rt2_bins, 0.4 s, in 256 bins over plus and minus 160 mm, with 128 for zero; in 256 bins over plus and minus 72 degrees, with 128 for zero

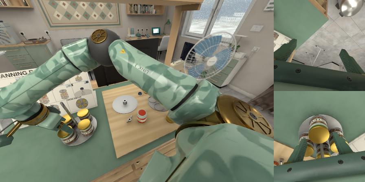R 544 -31 106, 7 -17 -98, 91 43 -1, 65. L 443 315 309, 43 -1 -90, -1 100 -1, 110. Base. Head -52 39. Camera 161 -67 488, 48 -61 -63, -78 -62 0

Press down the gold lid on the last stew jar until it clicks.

0 128 126 127 128 128 128 189 128 128 128 128 128 128 0 128 128 128 128 128
